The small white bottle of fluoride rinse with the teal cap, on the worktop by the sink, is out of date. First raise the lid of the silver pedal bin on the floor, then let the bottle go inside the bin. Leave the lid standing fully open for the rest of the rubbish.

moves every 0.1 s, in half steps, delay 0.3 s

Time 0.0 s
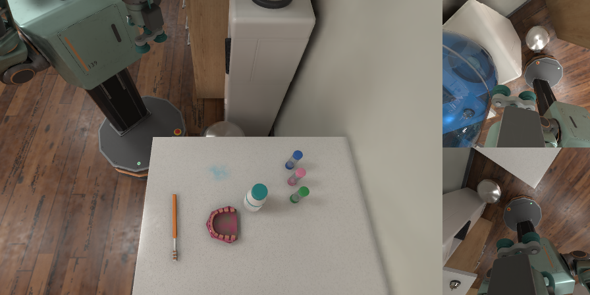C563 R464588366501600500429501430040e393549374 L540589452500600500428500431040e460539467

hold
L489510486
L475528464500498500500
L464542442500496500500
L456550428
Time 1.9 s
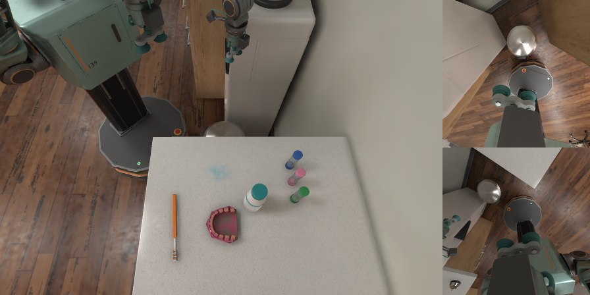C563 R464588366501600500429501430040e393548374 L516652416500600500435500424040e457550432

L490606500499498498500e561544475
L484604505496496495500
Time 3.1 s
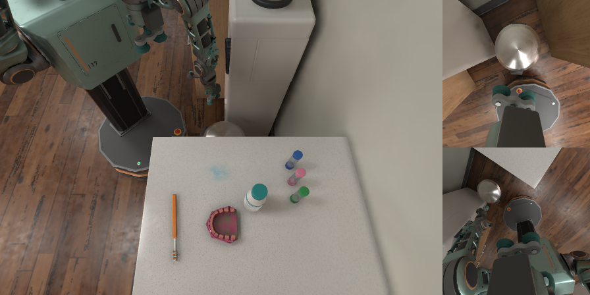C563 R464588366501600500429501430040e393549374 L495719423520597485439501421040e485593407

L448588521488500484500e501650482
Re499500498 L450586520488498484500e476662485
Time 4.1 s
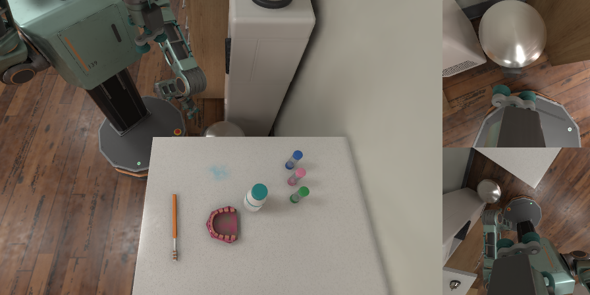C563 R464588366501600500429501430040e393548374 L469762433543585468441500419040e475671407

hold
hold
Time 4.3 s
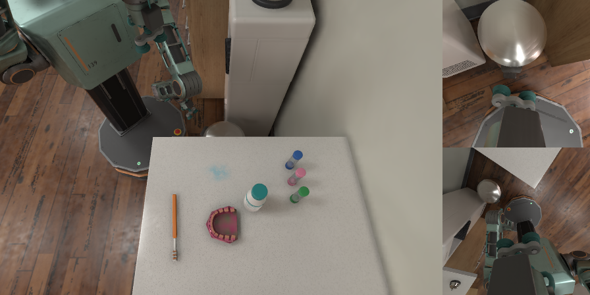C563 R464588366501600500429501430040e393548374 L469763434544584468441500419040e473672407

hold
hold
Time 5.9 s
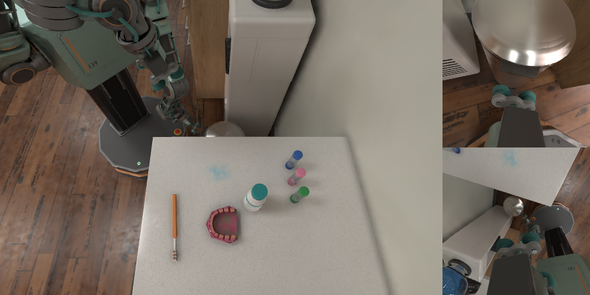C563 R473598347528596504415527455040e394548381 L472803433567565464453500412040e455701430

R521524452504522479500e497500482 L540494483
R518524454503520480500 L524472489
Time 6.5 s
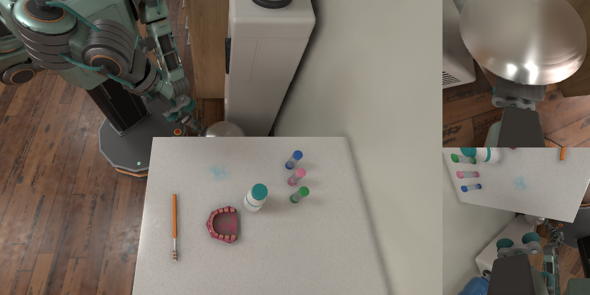C563 R480606331549587500415548478040e395550377 L482807429568563463452500412040e458701431

R520522457506520481500 L525424486
R522524456504522482500 L531424482
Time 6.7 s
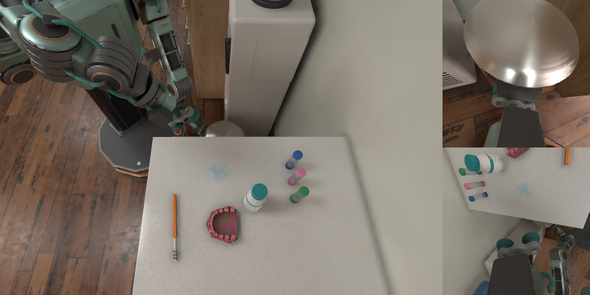C563 R484609325556583497418556488040e395551372 L483799429568563463452500412040e465695426

R523524453503522480500 L537424480499502498500
R521522454504522479500 L542428476
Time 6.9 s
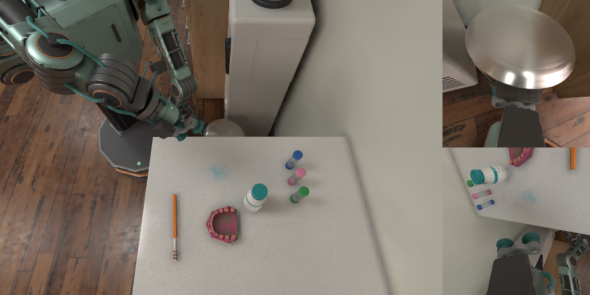C563 R486611321561579495421560494040e395551370 L484793428568563463452500412040e468693424

R521522454506522481500 L548432474502502499500
R523524453506520481500 L552432473
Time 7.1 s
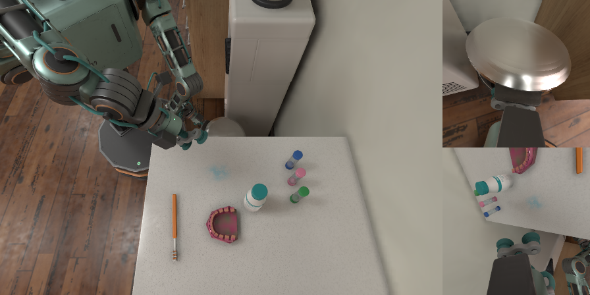C563 R489615314566574490426567504040e397554366 L488782426568563463452500412040e477685421

R524524455504520482500 L554434472499502498500
R522524456503522480500 L556438471499504498500
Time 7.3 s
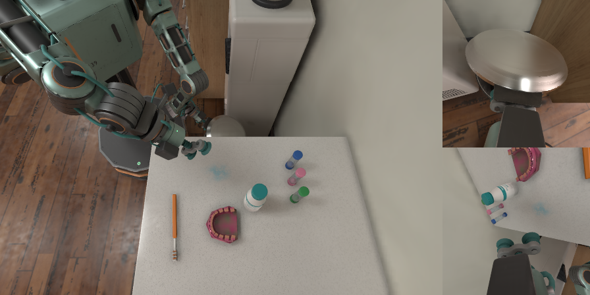C563 R491617309571569486432572511040e399556363 L492774423568563462452499413040e483678418

R522522456504522479500 L558442471
R521522454506520481500 L562446469500502500500e501410454
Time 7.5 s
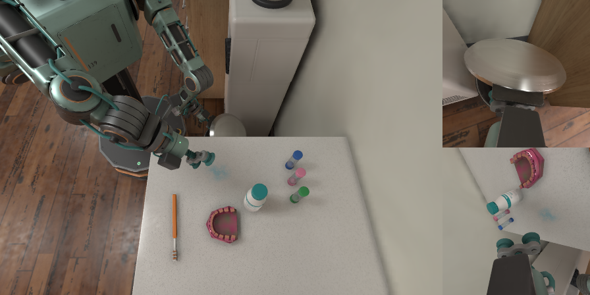C563 R494620304574564482438577518040e400558359 L498767420568563462451500413040e487670415

R519522456504520482500 L566452468500502500500
R517520462502518483500 L569458466
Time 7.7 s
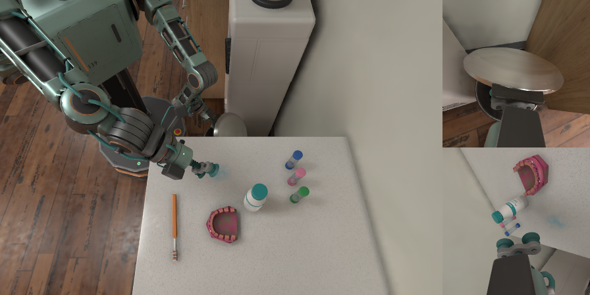C563 R496622300576560477444580522040e401560358 L503762418567563461450500413040e489665413

R517516470504516485500 L571464465e488432471
R515514474503514488500 L571472465e499446486
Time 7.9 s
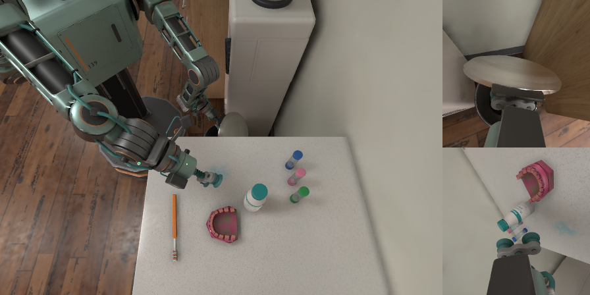C563 R499625294579554472454583530040e404564353 L511754414567563460449499414040e488651406

R512512476503512490500 L568478467e501456492
R506508485 L562486469501502502500e516468505
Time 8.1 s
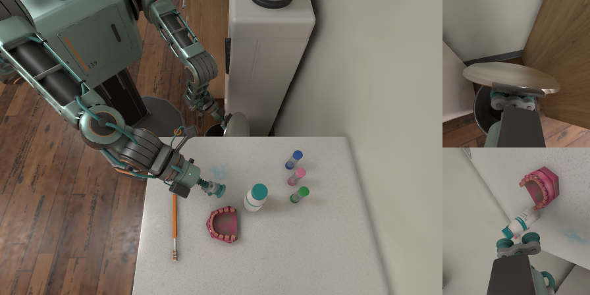C563 R500627290580550467461586534040e405567351 L519750410567563460449500414040e487644403

R502502496500502497500 L552492473e516478508
L543496480500500500500e509492506
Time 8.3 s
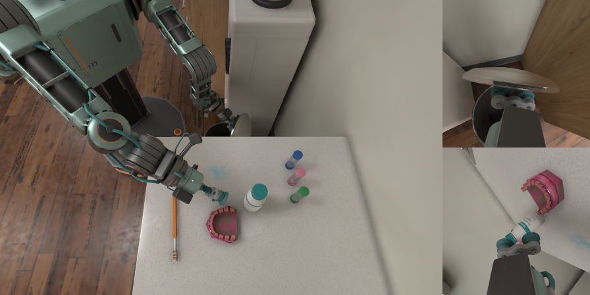C563 R502628287580547463466587537040e406569350 L527748406567563460449500414040e488639402

L535498484
L526500488
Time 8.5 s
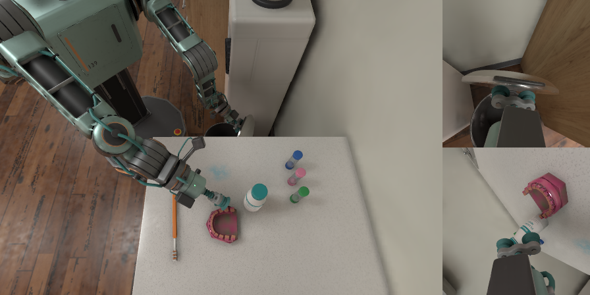C563 R503629285580546462468587538040e407570349 L532747403566563460448500415040e489637403

L518500491
hold
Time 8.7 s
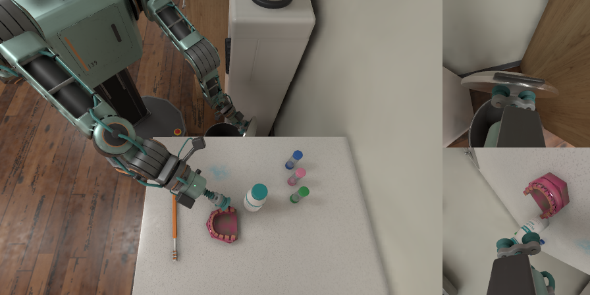C563 R503629285581545462469587538040e407570349 L538746400566563459448500415040e490636404

L502498499
hold
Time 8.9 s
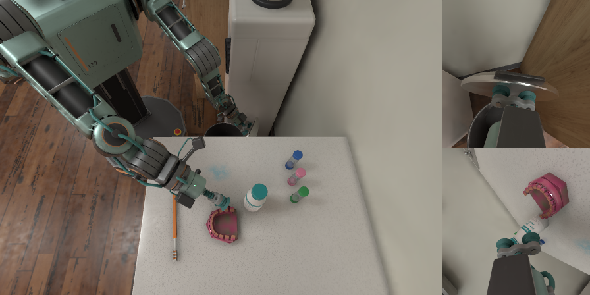C563 R503629285581545462469587538040e407570349 L540746399566563459448500415040e490636404

hold
hold
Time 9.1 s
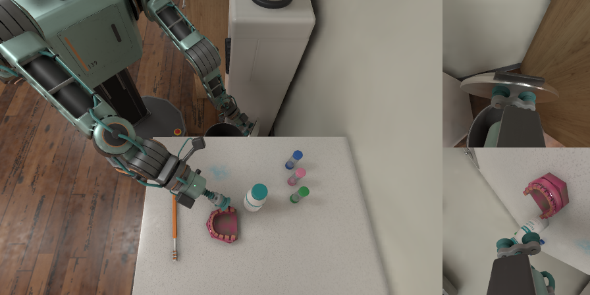C563 R503629285581545462469587538040e407570349 L541746399566563459448500415040e490636404

hold
L498502501
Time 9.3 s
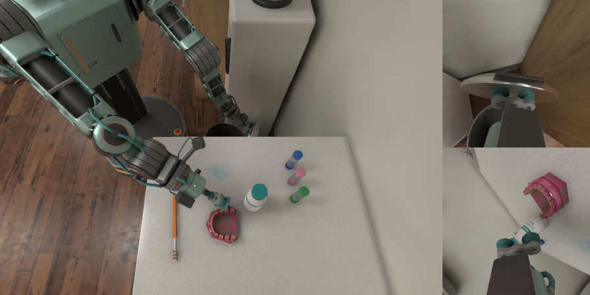C563 R503629285581545462469587538040e407570349 L541746399566563459448500415040e490636404

hold
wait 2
R518504491500496500500 L482486509504510499500
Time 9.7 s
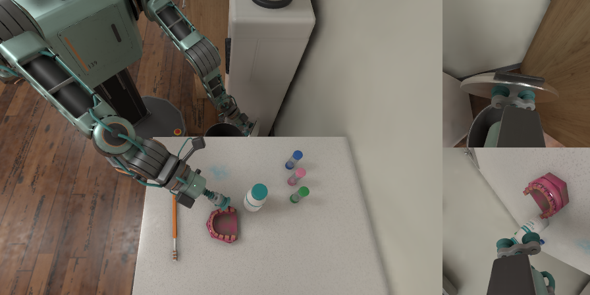C563 R503629285581545462469587538040e407570349 L541746399566563459448500415040e490637404

R541508482499490498500 L462472519512518499500e484468485
R556514475499488498500 L451462524515524496500e489458488
R562514473499486498500 L445458523515528496500e495454494
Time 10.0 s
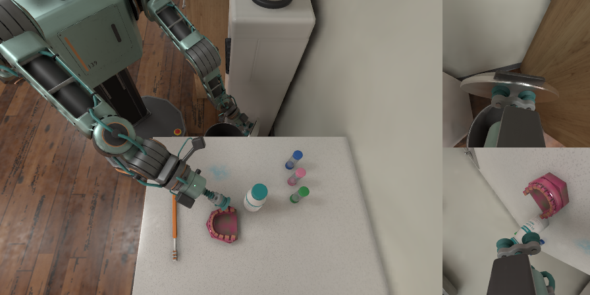C563 R503629285581545462469587538040e407571348 L540746399566563459447500415040e489635403

R564514475500486497500 L448454521516528498500
R560514477500488497500 L456448515516528498500
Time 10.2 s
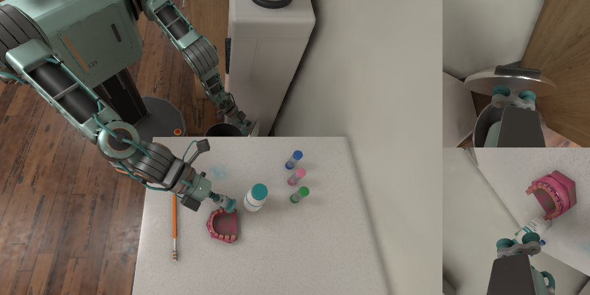C563 R507630283582545465468587537040e409574346 L537743401564564458442504418040e489633402

R548520481499488498500 L470438500516528498500e480442490
R535526486499488498500 L484430485516528498500e515414516
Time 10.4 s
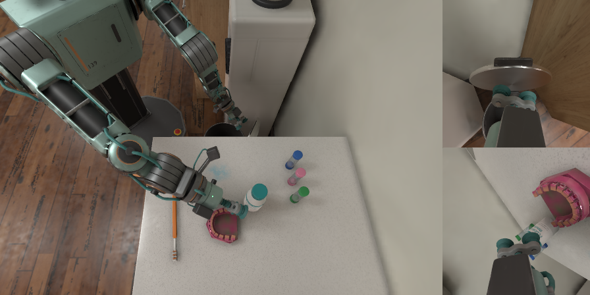C563 R514631280584545469466587535040e412582341 L530738404560566455434509425040e488628401

R524532499499490498500 L493428478514528499500e513412520
R512536503499494498500 L495426474516530498500e509410526
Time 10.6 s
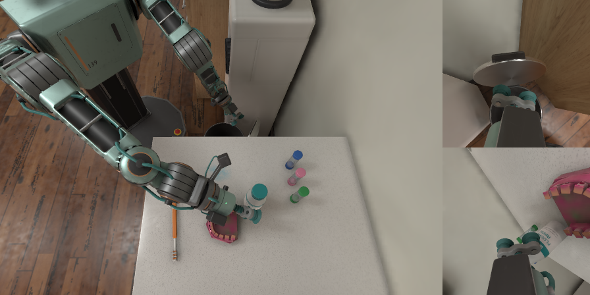C563 R522633277586544474465588533040e416599335 L524731406554569453425515436040e482620398

R507530502500494497500 L494422472516530498500e512404536
R506528505502494499500 L494422472517530500500e508400544
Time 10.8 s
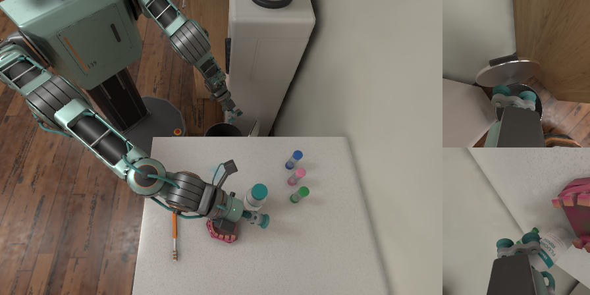C563 R525637275587544477463588531040e417609333 L523723404550572451419520445040e483610400

R508520511500496500500 L494424472517530500500e501400549
R507510520500496500500 L495424474514528499500e488408544
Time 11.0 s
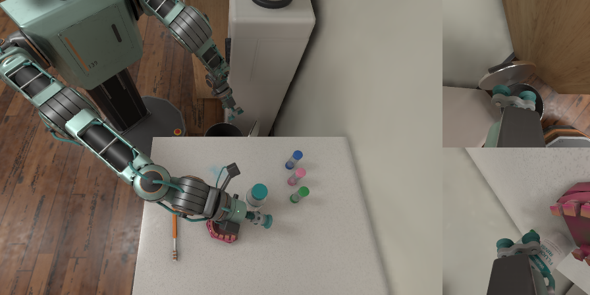C563 R526640276587544479463588530040e417611333 L523717402547573451415523453040e484605401

R508502524500494500500 L495424474514528499500e475418536
R508500524500492500500 L495424474516528498500e473420540
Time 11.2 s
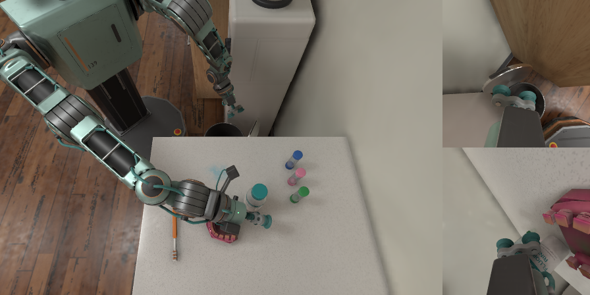C563 R527643276588544481463588530040e418617332 L522708398542576450410526464040e484594406

R508500524500490500500 L494424472516528498500e466428535
R508500527500488500500 L495424474516528498500e466434538
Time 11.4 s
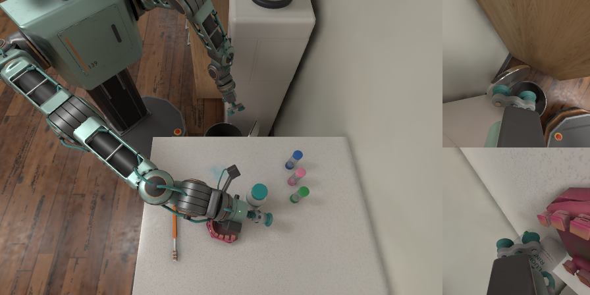C563 R528644278588544482462588529040e418616332 L521700396537579451407528476040e483584410

R508500531499486498500 L495424474516528498500e468440541
R510500533500484497500 L495424474516528498500e462450533
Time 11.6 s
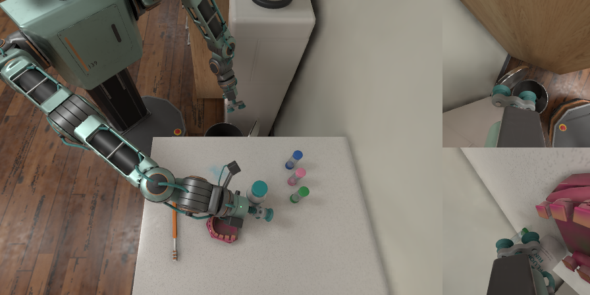C563 R529644281589544485461588528040e419617333 L521691393532582452405530488040e479575415

R511500534502482496500 L495424474516528498500e455460524
R510502533501482494500e503526500 L495426474516528498500e464462529
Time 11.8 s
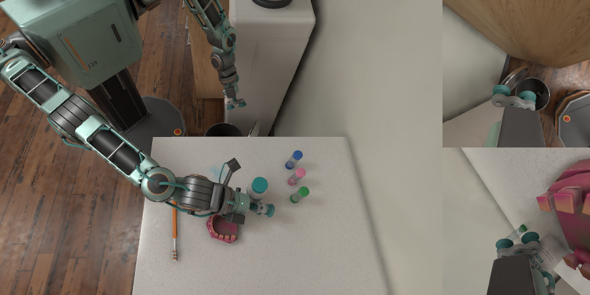C563 R530644284589544490460588525040e419617333 L520681389527585454405532503040e473564421

R508502534501482494500e500512500 L495426474516528498500e478464537
R508500537500480493500e500512500 L495424474516528498500
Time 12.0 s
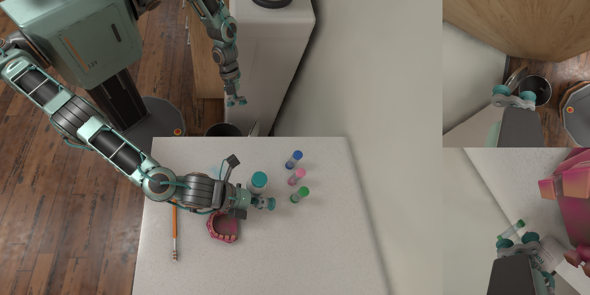C563 R531644287590543494459588523040e419619333 L520674387524587456406532513040e471561422

R506500538500480493500e501516502 L495424474516528498500
R503502538502482493500e501514502 L494424472517530500500
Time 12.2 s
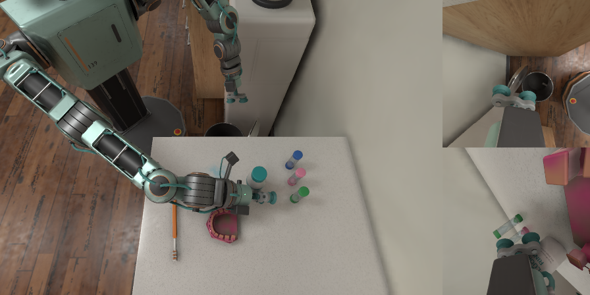C563 R532645291591541501459589521040e419623333 L519666384520589459408532525040e467557426

R502502536502482493500e501514502 L494424469516528501500
R502500536501480494500e501510502 L496422465514526499500
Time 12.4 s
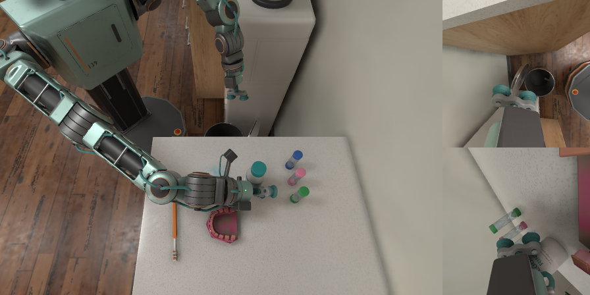C563 R533645296592538509461590517040e420625333 L518655380516592464413530539040e462553429

R500500537501480494500e501510502 L498422461513526498500
R499500538502480493500e501512502 L498422457513524498500
